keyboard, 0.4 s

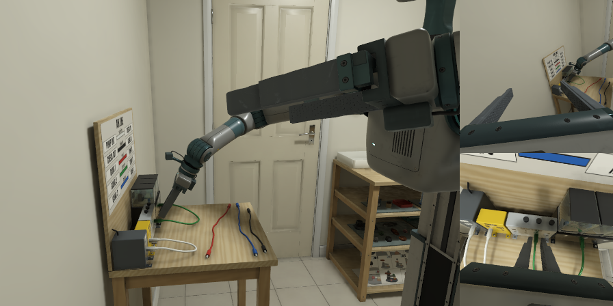R -236 452 995, -51 86 -5, -10 0 100, 22. L 52 31 367, -78 23 58, 62 16 76, 128. Base. Camera 1380, 0 23 97, 100 0 0

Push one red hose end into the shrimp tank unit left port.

R> d54 r13 w41 e26 j2
